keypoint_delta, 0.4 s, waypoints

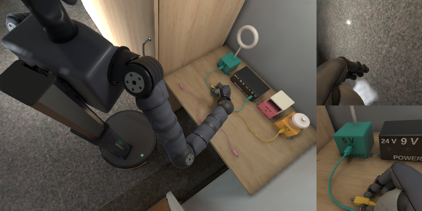R 326 795 460, -35 72 60, 87 0 49, 2, tips 16 35 125, 16 59 126, 6 45 63, -10 41 57, -22 42 51. L -475 1008 536, -37 77 -51, 43 -35 -83, 96, tips 15 12 123, 21 -106 124, 4 -106 125, -13 -107 122, -28 -104 102. Base. Camera 1648, 0 92 40, 100 0 0

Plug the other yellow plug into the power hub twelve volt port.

R493470488532500519527500508t500506498i501494498m500499503r500501502l501499502 L500500500 B500500500
